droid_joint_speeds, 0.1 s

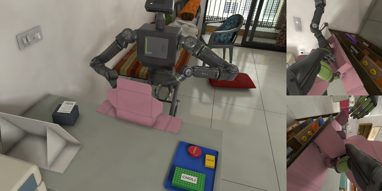R joints 27 44 -43 116 47 -43 -51, 485 -104 820, 70 3 -72, 3 100 7, 0, tips 15 41 123, 17 52 124, 7 45 63, -10 43 56, -22 42 51. L joints 35 66 -50 139 58 -46 -38, 377 131 883, 61 -6 -79, 6 100 -3, 39, tips 15 -20 124, 21 -74 125, 4 -74 125, -13 -74 122, -28 -76 109. Torso joints 367. Base. Camera 1591 382 1703, -80 -25 -55, -31 95 3

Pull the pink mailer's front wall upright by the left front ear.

[0.00, 0.00, 0.00, 0.00, 0.00, 0.00, 0.00, 1.00, 0.001, -0.013, 0.011, 0.000, 0.000, 0.000, 0.000, 0.000, 0.000, 0.000, 0.000, 0.000, 0.000, 0.000, 0.000, -0.07, -0.09, -0.08, -0.17, -0.12, 0.09, -0.13, 0.66, 0.000, 0.000, 0.000, 0.000, 0.000, 0.000, 0.000, 0.014, 0.000, 0.000, 0.014, 0.000, 0.000, 0.010, 0.000, 0.000, 0.000, 0.000, 0.00]
